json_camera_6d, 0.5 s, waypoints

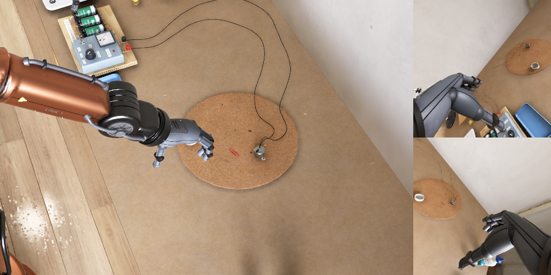R -43 30 1253, 1 61 79, 92 -31 22, 77, tips 13 -10 103, 16 89 104, 3 70 103, -11 75 103. L -235 -295 1476, 1 61 79, -92 31 -22, 81, tips 13 10 103, 18 -89 104, 3 -89 105, -11 -90 102. Camera 1304, -1 -61 -79
{"right": {"position": [-0.043, 0.030, 1.253], "rotation": [-0.382, -0.726, 0.572, 0.924, -0.310, 0.224], "gripper": 0.077, "thumb": [0.013, -0.010, 0.103], "index": [0.016, 0.089, 0.104], "middle": [0.003, 0.070, 0.103], "ring": [-0.011, 0.075, 0.103]}, "left": {"position": [-0.235, -0.295, 1.476], "rotation": [0.383, 0.726, -0.571, -0.924, 0.311, -0.225], "gripper": 0.081, "thumb": [0.013, 0.010, 0.103], "index": [0.018, -0.089, 0.104], "middle": [0.003, -0.089, 0.105], "ring": [-0.011, -0.090, 0.102]}}

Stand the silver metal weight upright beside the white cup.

{"right": {"position": [-0.043, 0.030, 1.253], "rotation": [-0.382, -0.726, 0.572, 0.924, -0.310, 0.224], "gripper": 0.060, "thumb": [0.013, -0.010, 0.103], "index": [0.013, 0.089, 0.104], "middle": [0.005, 0.036, 0.064], "ring": [-0.009, 0.033, 0.057]}, "left": {"position": [-0.235, -0.295, 1.476], "rotation": [0.383, 0.726, -0.571, -0.924, 0.311, -0.225], "gripper": 0.081, "thumb": [0.013, 0.010, 0.103], "index": [0.018, -0.089, 0.104], "middle": [0.003, -0.089, 0.105], "ring": [-0.011, -0.090, 0.102]}}
